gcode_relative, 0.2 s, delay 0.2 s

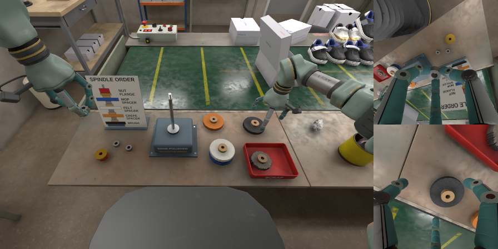R 590 -354 850, -1 0 -100, 0 100 0, 122, tips 0 -69 147, 60 34 146, -60 34 146. L 430 293 1063, 0 -17 -99, 0 99 -17, 19, tips 0 17 145, 17 -10 145, -14 -8 144. Base. Head 0 50. Camera 104 1 1384, 64 0 -77, 0 -100 0

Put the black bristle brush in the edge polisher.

T1 G91 G1 X-0.2 Y0.2 Z-0.3
T2 G91 G1 X-0.2 Y-0.3 Z0.2 A0.0 B0.0 C0.0 S3.9
